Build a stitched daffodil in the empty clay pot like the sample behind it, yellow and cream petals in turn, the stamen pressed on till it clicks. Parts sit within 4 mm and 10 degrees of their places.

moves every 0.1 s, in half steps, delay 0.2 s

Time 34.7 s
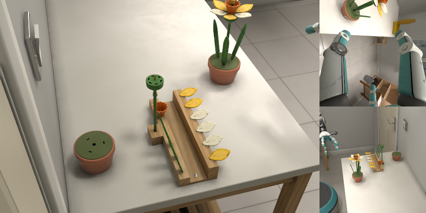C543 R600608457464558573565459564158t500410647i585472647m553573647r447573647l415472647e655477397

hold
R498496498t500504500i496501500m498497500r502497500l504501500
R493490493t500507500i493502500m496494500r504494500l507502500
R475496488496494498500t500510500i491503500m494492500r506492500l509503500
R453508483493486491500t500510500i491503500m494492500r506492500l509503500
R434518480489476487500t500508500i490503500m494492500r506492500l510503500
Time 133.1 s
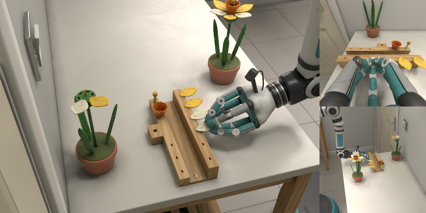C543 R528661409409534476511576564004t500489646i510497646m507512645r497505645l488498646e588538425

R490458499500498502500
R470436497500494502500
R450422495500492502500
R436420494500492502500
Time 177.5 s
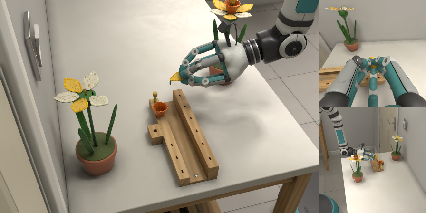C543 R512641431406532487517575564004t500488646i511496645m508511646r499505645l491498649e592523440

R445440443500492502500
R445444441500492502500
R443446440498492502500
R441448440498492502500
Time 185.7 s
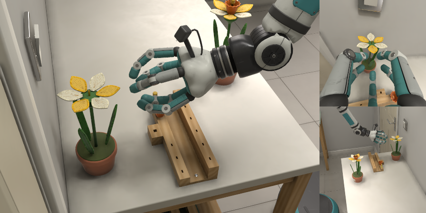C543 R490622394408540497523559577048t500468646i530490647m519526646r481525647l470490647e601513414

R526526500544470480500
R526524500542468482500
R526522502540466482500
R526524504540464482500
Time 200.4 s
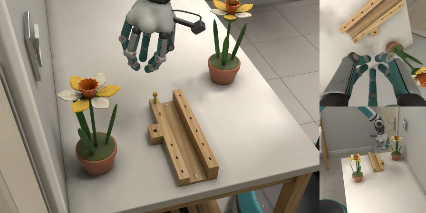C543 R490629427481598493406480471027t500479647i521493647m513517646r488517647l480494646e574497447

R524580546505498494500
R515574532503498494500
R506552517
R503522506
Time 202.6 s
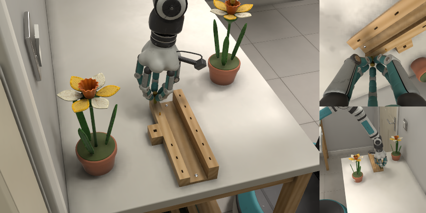C543 R494659437486599495406486470015t500485647i515495647m510513647r491512647l484495647e561514449

Rt500505500i494502500m496495500r504495500l505502500
Rt500500499i499500499m499499499r501499498l506502499
Rr501499498l507502499
R502496502t500510495i486504492m491488492r510487492l512504493
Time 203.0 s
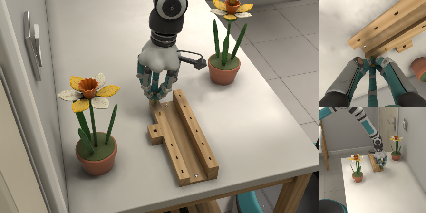C543 R494659437486599495406486470010t500487648i512496648m508511648r492510649l488496648e561514449

R502486502t500518491i476508485m485480485r515479485l520507485
R502472500t500518490i475508484m485480484r515479484l521507484
R500460500
R496440496
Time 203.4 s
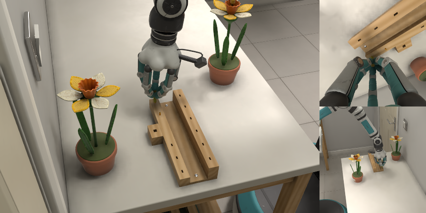C543 R494657437486599495406486470007t500489647i511497647m507510647r493509648l490497647e562512449

R491422487
R484412476
R479410468
R472412459
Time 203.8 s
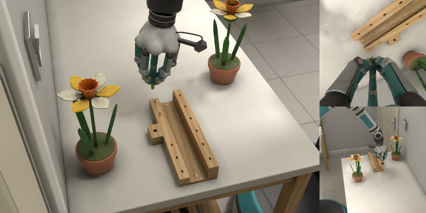C543 R492641434486599495406486470006t500489647i511497647m507510647r493509648l490497647e568503449

R466418453
R465424446
R461426442
R460430440
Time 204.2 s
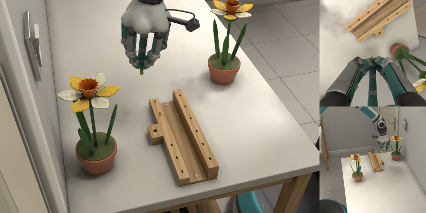C543 R485623423486599496406486470006t500489647i511497647m507510647r493509648l490497647e572499445

R458436438
R454440433500500500500
R452446431
R453454429
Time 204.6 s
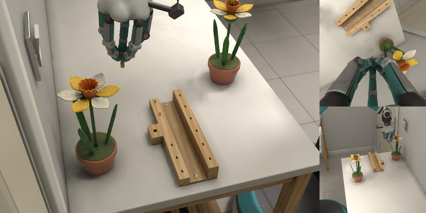C543 R475609409487599496406486470006t500489647i511497647m507510647r493509648l490497647e571502440

R452464431t500517489i476508483m486479484r516479482l523508483
R461486446t500518489i474509482m485478483r517477481l524508482
R473508463t500519488i473509480m484477481r517476479l525508480
R486514481t500521486i470510477m482475478r519474476l527509477
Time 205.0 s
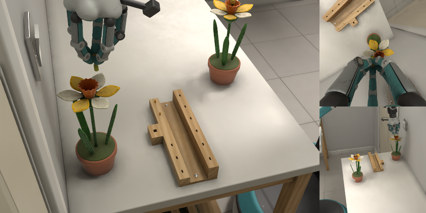C543 R465602394487599496406487470006t500489647i511497647m507510647r494509648l490497647e565514433

R495510491
R498504498l527509478
hold
hold
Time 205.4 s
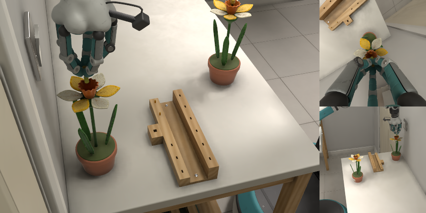C543 R463605390487599496406486470006t500489647i511497647m507509647r494509648l490497647e563519431

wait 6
R502502502
R504506502
R504512504
R503516506
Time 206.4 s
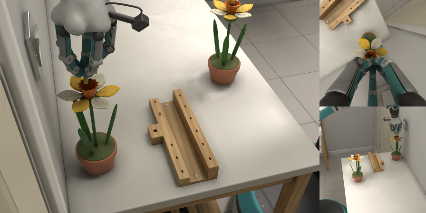C543 R463605390487599496406486470006t500489647i511497647m507509647r494509648l490497647e563519431

R503518506
R502514504
R502510504
R502506502
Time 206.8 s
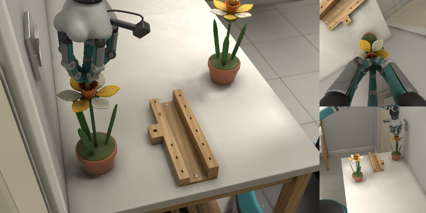C543 R463609391487599496406486470006t500489647i511497647m507509647r494509648l490497647e563520431

R504504502
R502504502
hold
hold
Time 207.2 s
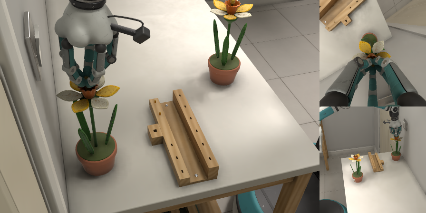C543 R463611391487599496406486470006t500489647i511497647m507509647r494509648l490497647e562521431

hold
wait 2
R502498504
R499500506
R497502508
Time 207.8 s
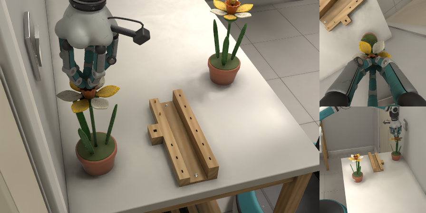C543 R463611391487599496406486470006t500489647i511497647m507509647r494509648l490497647e562521431

R497502508
R497504506
R500508504
R502512504t501521486i469509476m482474476r520474475l528510477
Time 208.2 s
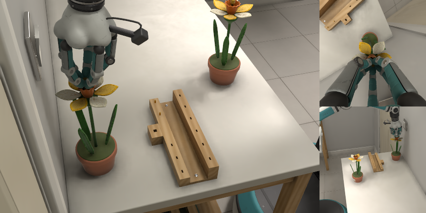C543 R462612392486599496406486470006t500490647i511497647m507509647r494509648l490497647e562522431

R504518504
R504522504
R504524502
R504528502
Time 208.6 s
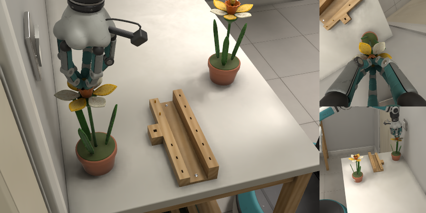C543 R462613392486599495406485470006t500490646i511497647m507509647r494509648l490497647e561522431

R504530504
hold
R506526505
R506520505
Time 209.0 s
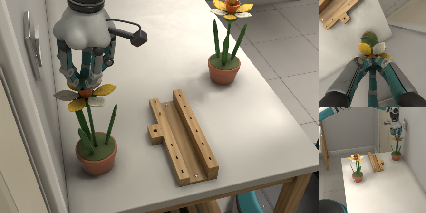C543 R461613392485599495406485470006t500490646i511497647m507510647r494509648l490497646e561523431

R506510505
R504502504
R504494504
R504492504
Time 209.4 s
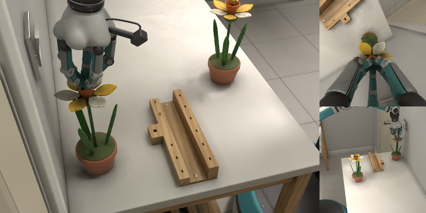C543 R461613392486599495406486470006t500490646i511497647m507509647r494509648l490497647e561523431

R504490502
R504492502
hold
hold
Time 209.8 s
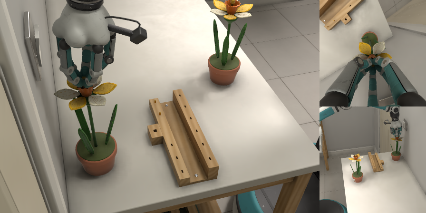C543 R462611392487599496406486470006t500490647i511497647m507509647r494509648l490497647e562522431

hold
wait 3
R502498504500498500500
R502498504500498498500
R502498502500496498500
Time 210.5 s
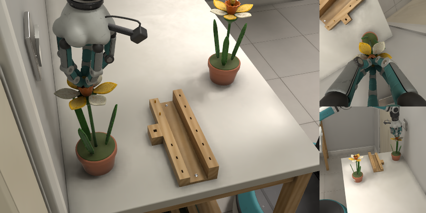C543 R462611392487599496406486470006t500490647i511497647m507509647r494509648l490497647e562522431

R502500502500494498500
R502500502500494496500
R500500502500494496500
R500502502500496498500
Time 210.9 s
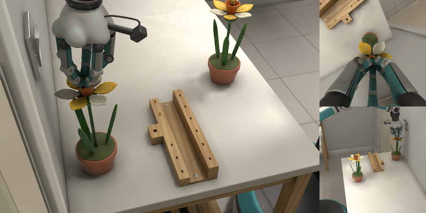C543 R462612392489599496407488466006t500490647i511497647m507509647r494509648l490497647e561524431

hold
R504502502
Rt500522485i469510475m481475476r519473475l528509477
hold
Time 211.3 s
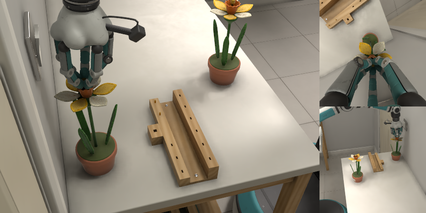C543 R461612392490599496407489464006t500490647i511497647m507509647r494509648l490497647e560525431

R502500504
hold
hold
hold
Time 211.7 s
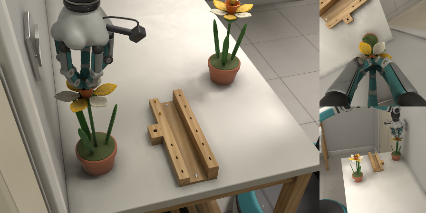C543 R461612392490599496407489464006t500490647i511497647m507509647r493509648l490497647e560525431

R502498502t500518489i474508482m485479483r516478482l523507483
R502496502t500507496i490503494m494491494r507491494l510503494
Rt500499500i501500500m500501500r500501500l500501500
Rl500500499
Rt500500499m500500499r500500499l500500499
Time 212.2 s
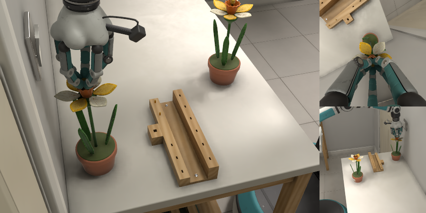C543 R461612392490599496407489464008t500488647i512496648m507510648r493509648l489496647e560526431

Rt500500499i500500499m500500499r500500499l500500499
R502494502t500498499i502499499m501502499r499502499l498499499
R502490502t500493500i506498499m503504499r496506499l495498500
R502486504t500489500i510496499m505507500r494509499l492497500
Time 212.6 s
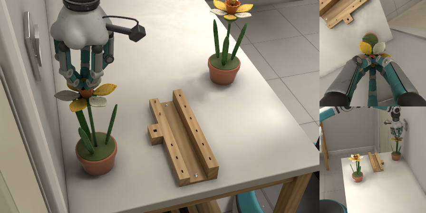C543 R462612392490599496407489464011t500487646i513496647m508512647r492510648l488496647e560526431

R502488504i508497500l492497500
R502488502t500496500m503504500r497504500
R504490502i501499500
R504488502500500504500
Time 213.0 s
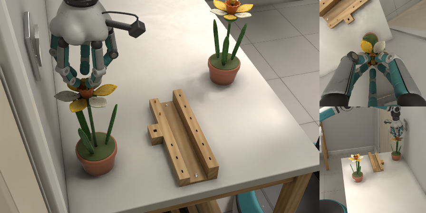C543 R461610392490599496407489464029t500477646i522493646m513518647r487518646l480493646e560525431

R508488505499500510500t500499500i501500500m501501500r499501500l498500500
R516482506497500514500
R525474508494502516500
R537466512495506514500
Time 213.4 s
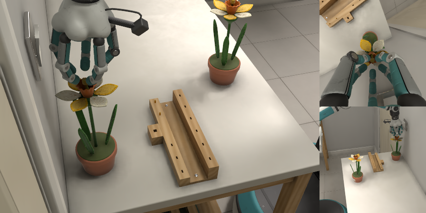C543 R462608392486599495408485464031t500476646i522493646m514519647r486519647l478493646e562520432

R547462515495510512500t500498500i502499500m501502500r499502500l498499500
R553458517495510514500t500495500i505498500m503505500r497504500l495498500
R555456517494510518500t500492500i508497500m505507500r495507500l492497500
R547462513494508516500t500493500i507497500m505506500l492498500
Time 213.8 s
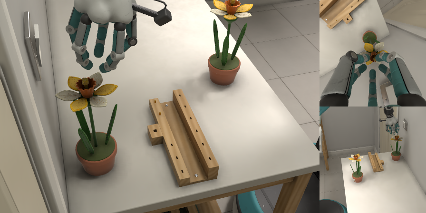C543 R470601394475596492408474470034t500475646i524492647m514520647r485520647l476492646e572504435

R533474509497506512500t500495500r497504500
R515488507497504506500m502502500
Ri501500500
hold
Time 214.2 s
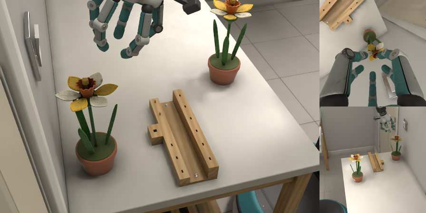C543 R479594396464593490411462476050t500466646i531489647m519527647r480527647l468490646e585490439

hold
hold
hold
hold
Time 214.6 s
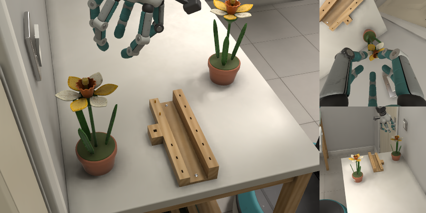C543 R478594396464593490410463476051t500466646i532490647m520527647r480527647l468490646e585490439

hold
hold
hold
hold
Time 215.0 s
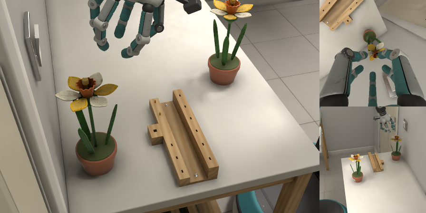C543 R478594396464593490410463476051t500466646i532490647m520527647r480527647l468490646e585490439

hold
hold
hold
hold
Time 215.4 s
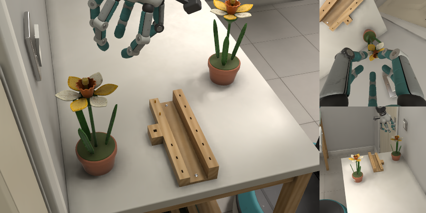C543 R478594396464593490410463476051t500466646i532490647m520527647r480527647l468490646e585490439

done
